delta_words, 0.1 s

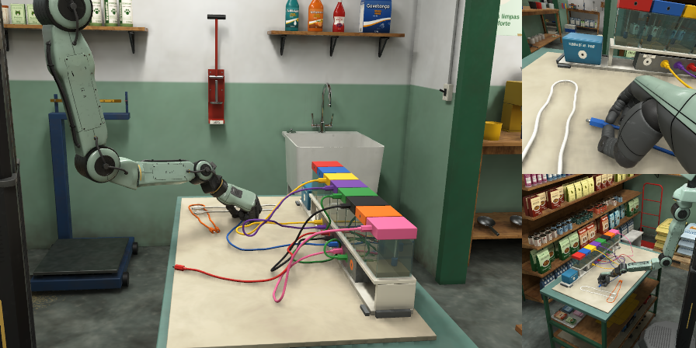R -37 584 1711, 12 88 46, 98 -5 -17, 0, tips 23 42 129, 25 64 131, 8 52 89, -14 48 80. Base. Camera 595, 0 24 97, 100 -2 0

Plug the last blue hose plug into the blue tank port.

R right 1 down 5 tipaway 0t503525484i505476482m500500496r500500496 B500500500
